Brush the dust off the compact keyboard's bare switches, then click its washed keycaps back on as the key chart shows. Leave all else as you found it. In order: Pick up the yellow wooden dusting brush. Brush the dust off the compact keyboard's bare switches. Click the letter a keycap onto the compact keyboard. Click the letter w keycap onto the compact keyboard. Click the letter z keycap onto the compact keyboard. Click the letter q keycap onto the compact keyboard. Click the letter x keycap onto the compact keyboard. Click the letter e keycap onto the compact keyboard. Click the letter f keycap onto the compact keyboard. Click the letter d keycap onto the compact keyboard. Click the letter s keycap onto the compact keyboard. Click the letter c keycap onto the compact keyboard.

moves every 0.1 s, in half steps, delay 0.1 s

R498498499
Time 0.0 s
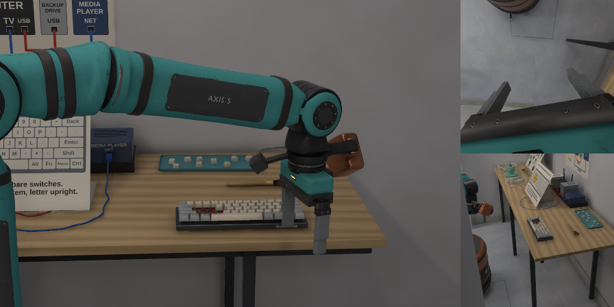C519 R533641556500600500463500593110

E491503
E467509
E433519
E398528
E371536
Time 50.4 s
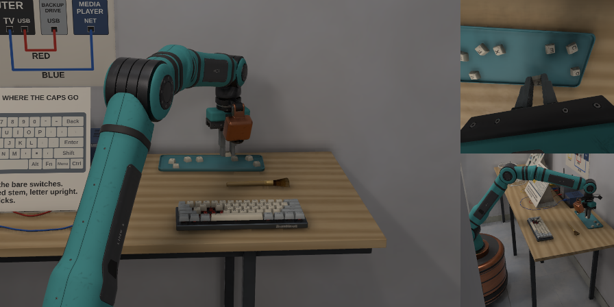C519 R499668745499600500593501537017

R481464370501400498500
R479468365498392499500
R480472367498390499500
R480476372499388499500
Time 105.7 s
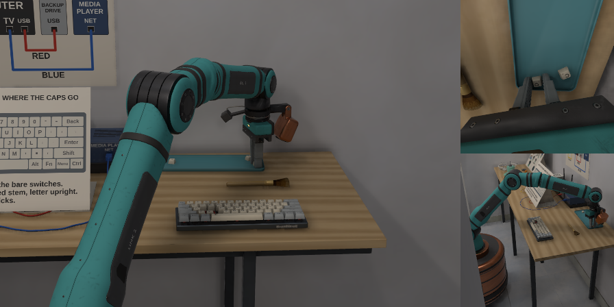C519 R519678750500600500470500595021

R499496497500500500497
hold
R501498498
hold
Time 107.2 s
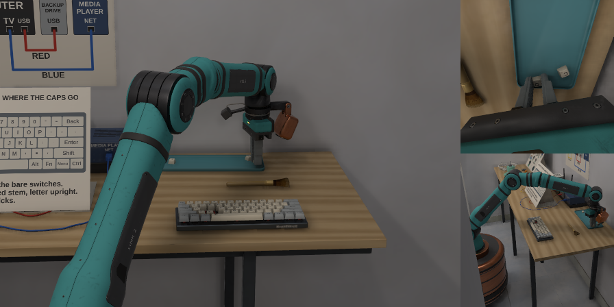C519 R519674750500600500470501595017

R486452452500462500500
R476460417500434500500
R469464390500412500500
R463464374500400500500
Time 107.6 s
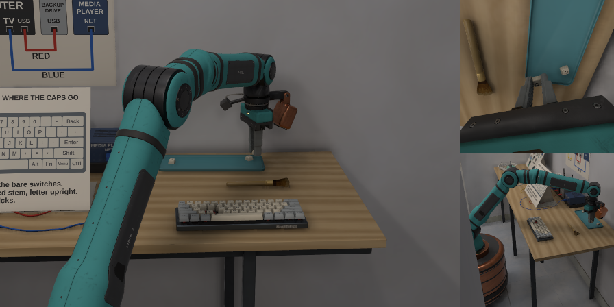C519 R517667744501600500452500588017

R462468369500392500500
R462472371499390502500
R463474375499388501500
R466478379498390501500
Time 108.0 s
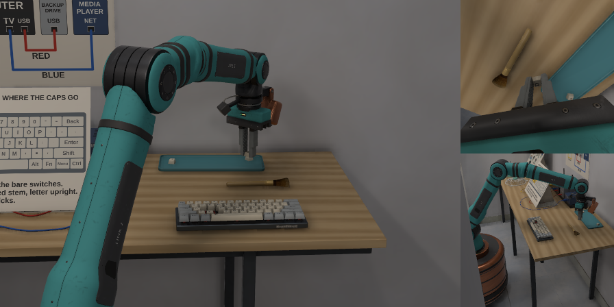C519 R512662724501600500413500548017

R468482383500390500500
R469486386500390500500
R468490389500388500500
R468492390500388502500
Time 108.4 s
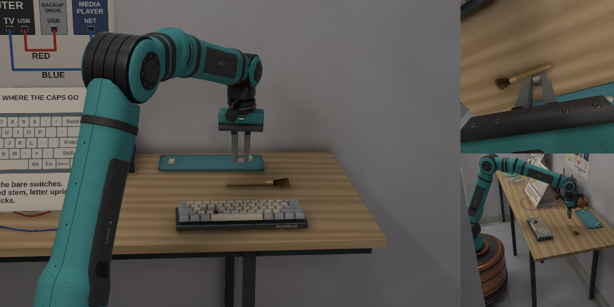C519 R507660707501600500400501492017

R468494390500388502500
R467498385499388502500
R466502382500390500500
R463506376498390499500
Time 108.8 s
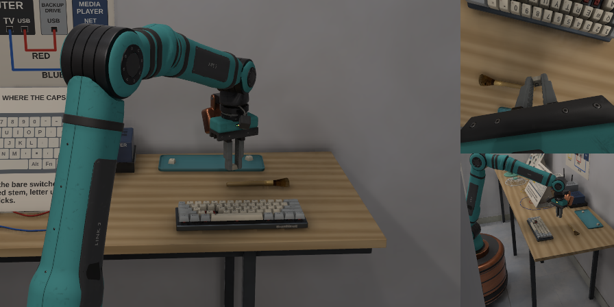C519 R502660690500600501422500438017

R463510371499390499500
R463514370497392500500
R464516373498396501500
R468518388498410501500
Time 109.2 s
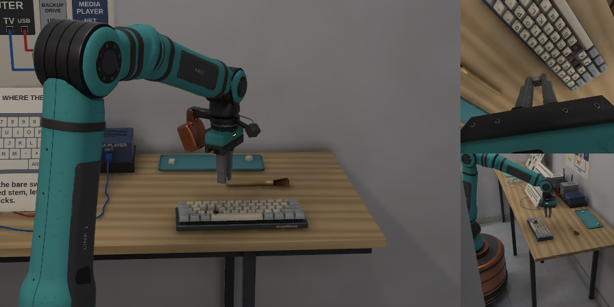C519 R496662671500600500468500405017

R473518412500428500500
R482516440500452500500
hold
R497504484
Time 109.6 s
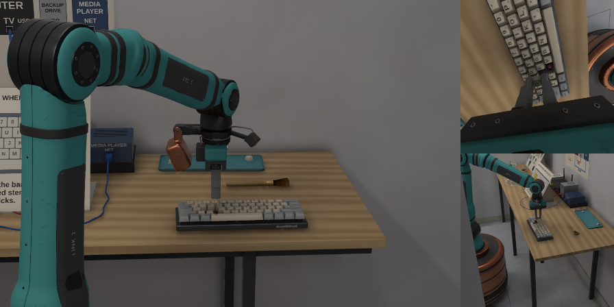C519 R492665658500600501505501400017

R498500494500496500500
hold
hold
hold
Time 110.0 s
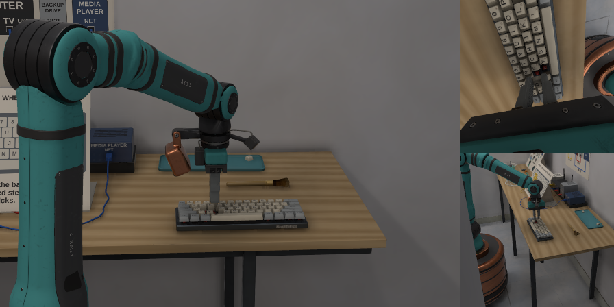C519 R492665657500600500508500400017

R500510498
R500522500
R500530500
R500528500
R500522498
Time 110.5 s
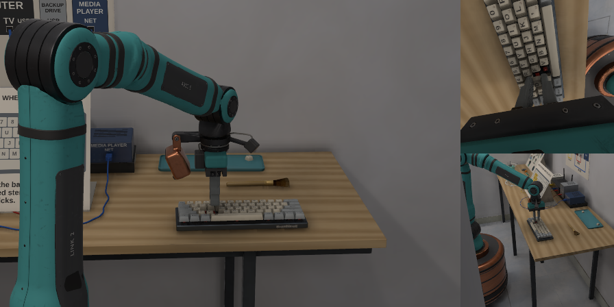C519 R492669657500600500508500400017

hold
R500506498
R500502498500500500515
R500500498500500500504
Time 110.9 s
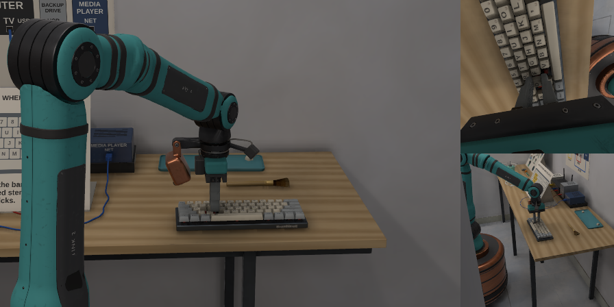C519 R492671657500600500508500400017

hold
hold
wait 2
R498490498
R498482498
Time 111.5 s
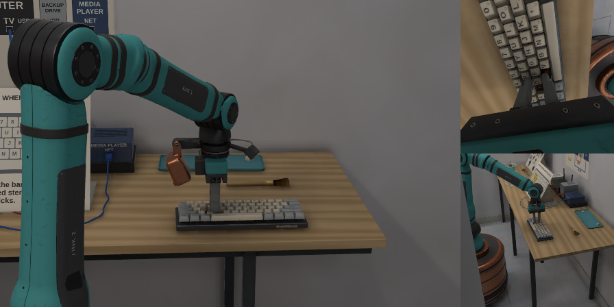C519 R492671657500600500508500400021

R496482498
R496488498
hold
hold
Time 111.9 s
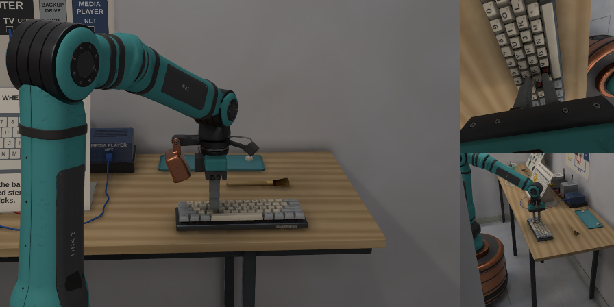C519 R492669657500600500508500400021

R498498498500500500479
hold
hold
hold
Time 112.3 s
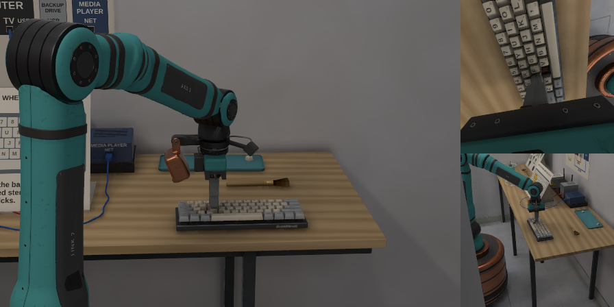C519 R492669657500600500508500400000

R498500498
R500508498
R500512500
R500514500
R500512500
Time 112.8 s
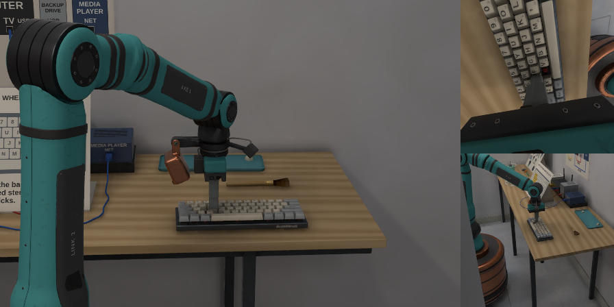C519 R492671657500600500508500400000

R498510498
R498508498
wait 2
R500480498
R500458498
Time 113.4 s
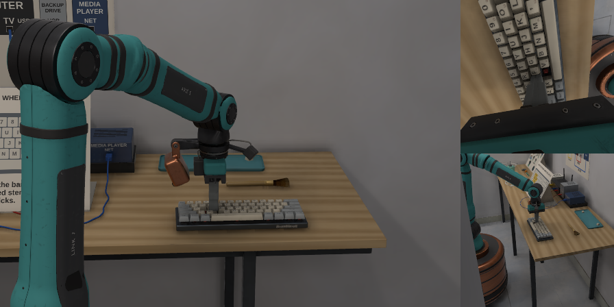C519 R492671657500600500508500400000

R500444498
R498444504
R485458539500504500500
R473468584500506500514
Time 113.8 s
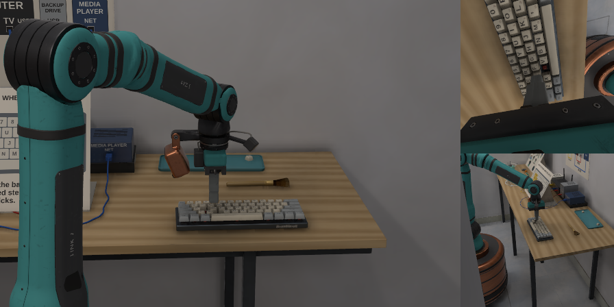C519 R492664658500600500508500400000

R458476629500510500508
R449478659500512500507
R444482673500514500500
R441486680500516500509
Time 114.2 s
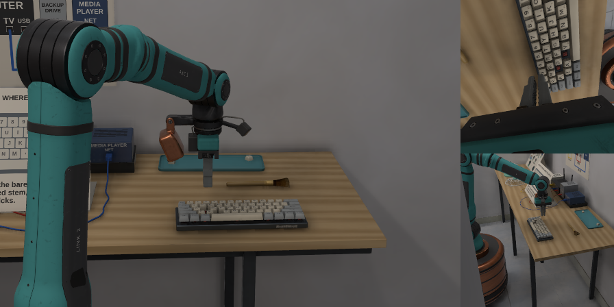C519 R486661676500600500503500400011

R440494681502518500500
R440500682502518500504
R442508681502518502500
R443514681502518502503
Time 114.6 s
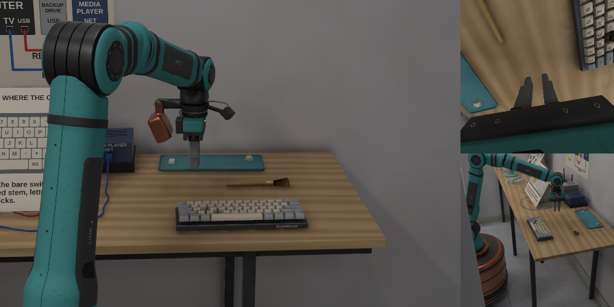C519 R477660704500600499494499400019

R443524681502518502500
R443530678502516500500
R444536672502514500500
R446538661502512500500
